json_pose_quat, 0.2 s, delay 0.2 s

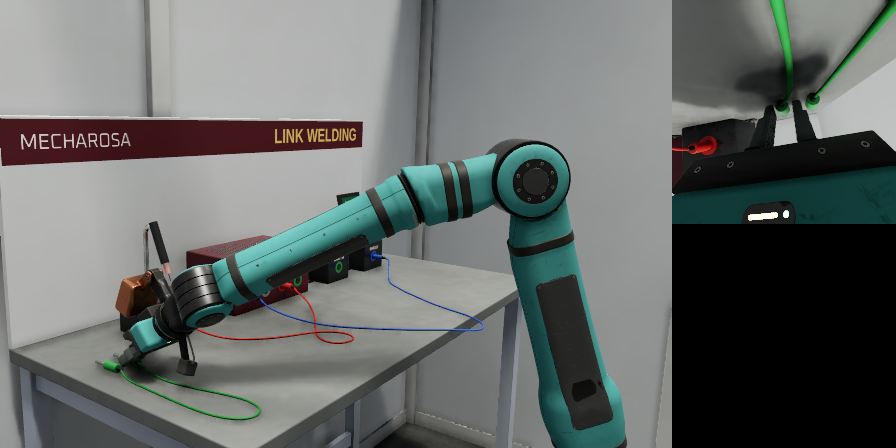R 687 541 17, 75 19 -63, -24 97 0, 24. Base. Camera -324 1033 452, 70 -69 -17, -70 -71 2
{"arm": {"position": [0.687, 0.541, 0.017], "rotation": [0.424, -0.109, 0.897, 0.053], "gripper": 0.024}, "base": [0.000, 0.000, 0.000]}

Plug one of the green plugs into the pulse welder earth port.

{"arm": {"position": [0.688, 0.540, 0.027], "gripper": 0.000}}
